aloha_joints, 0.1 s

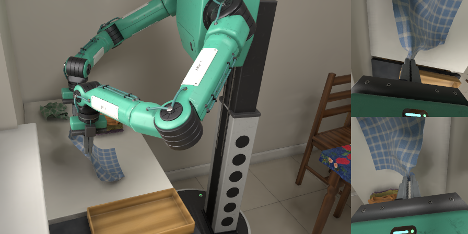R joints 57 16 -80 89 54 -86 -29, 562 5 962, 9 2 -100, 98 16 9, 6. L joints 51 47 -75 107 56 -82 -22, 525 228 961, 8 1 -100, -99 -15 -8, 2. Torso joints 839. Base. Camera 501 1206 1633, -24 -84 -49, -97 23 7
[0.889, 0.814, -1.314, 1.864, 0.985, -1.426, -0.392, 0.02, 0.989, 0.279, -1.395, 1.547, 0.935, -1.508, -0.508, 0.06, 0.839, 0.000, 0.000, 0.000]

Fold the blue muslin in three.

[0.937, 0.825, -1.310, 1.888, 1.004, -1.451, -0.385, 0.00, 1.023, 0.280, -1.376, 1.568, 0.943, -1.534, -0.504, 0.04, 0.839, 0.000, 0.000, 0.000]
